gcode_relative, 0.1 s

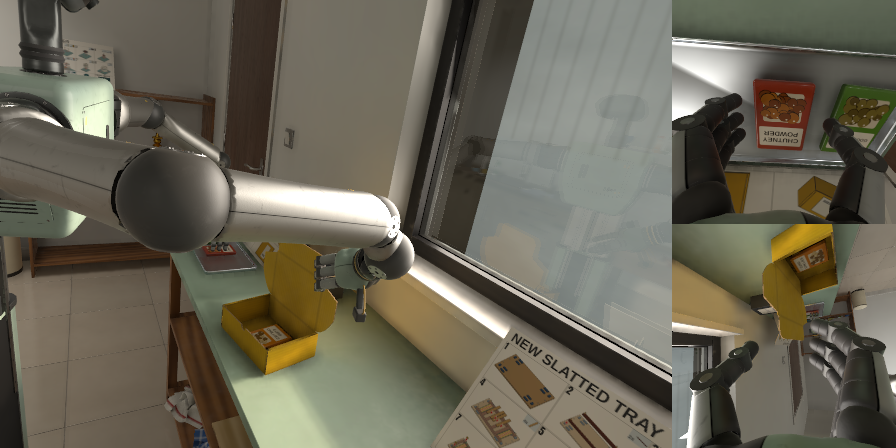R 614 -158 308, 0 82 -58, -100 1 1, 60, tips 0 -39 145, 23 38 147, 0 38 147, -23 38 147. L 381 644 49, 1 0 -100, -24 97 -1, 94, tips 0 56 145, 23 -55 146, 0 -55 146, -23 -55 147. Base. Camera 344 -882 669, 30 90 -31, 95 -27 15

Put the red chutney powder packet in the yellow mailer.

T1 G91 G1 X0.0 Y0.0 Z0.0 A0.0 B0.0 C0.0 S60.3
T2 G91 G1 X0.3 Y0.6 Z-0.2 A0.0 B0.0 C0.0 S94.1
